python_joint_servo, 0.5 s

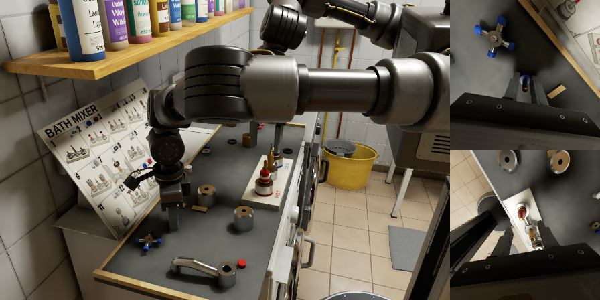R joints 111 -11 -103 98 -71 18 121, 414 75 1018, 0 0 -100, 98 -20 0, 52. L joints 96 25 -122 80 -62 10 -4, 593 261 876, 0 0 -100, 49 -87 0, 23. Torso joints 756. Base. Camera 274 831 1407, 27 -84 -47, -95 -31 -1
right.servo_j([1.933, -0.194, -1.794, 1.706, -1.231, 0.308, 2.112])
right.gripper.move(0.052)
left.servo_j([1.677, 0.429, -2.127, 1.388, -1.082, 0.183, -0.076])
left.gripper.move(0.023)
torso.move(0.756)
base.move(0.000, 0.000, 0.000)

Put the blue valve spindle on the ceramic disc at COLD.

right.servo_j([2.030, 0.087, -1.967, 1.823, -1.122, 0.355, 1.132])
left.servo_j([1.710, 0.432, -2.108, 1.443, -1.110, 0.182, -0.034])
left.gripper.move(0.015)
